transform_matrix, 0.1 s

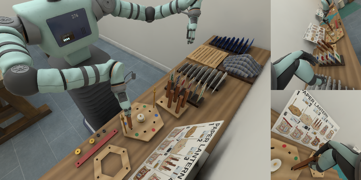R 502 -50 175, 2 -2 -100, 87 -48 3, 7, tips 13 25 104, 13 51 106, 5 37 53. L 457 491 292, 0 0 -100, -65 76 0, 46, tips 13 -10 105, 18 -68 106, 4 -69 105. Base. Camera 785 -234 689, -51 44 -74, 70 71 -7
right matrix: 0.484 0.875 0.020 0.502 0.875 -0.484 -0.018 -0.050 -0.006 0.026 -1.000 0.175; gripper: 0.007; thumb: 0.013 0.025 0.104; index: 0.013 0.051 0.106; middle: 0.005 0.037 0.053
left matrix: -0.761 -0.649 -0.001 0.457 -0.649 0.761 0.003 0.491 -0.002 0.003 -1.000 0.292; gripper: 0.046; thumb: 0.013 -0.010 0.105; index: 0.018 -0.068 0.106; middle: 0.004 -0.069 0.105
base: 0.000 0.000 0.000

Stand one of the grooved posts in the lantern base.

right matrix: 0.484 0.875 0.018 0.504 0.875 -0.484 -0.011 -0.049 -0.001 0.021 -1.000 0.174; gripper: 0.000; thumb: 0.014 0.033 0.102; index: 0.014 0.041 0.103
left matrix: -0.761 -0.649 -0.001 0.457 -0.649 0.761 0.004 0.491 -0.002 0.003 -1.000 0.292
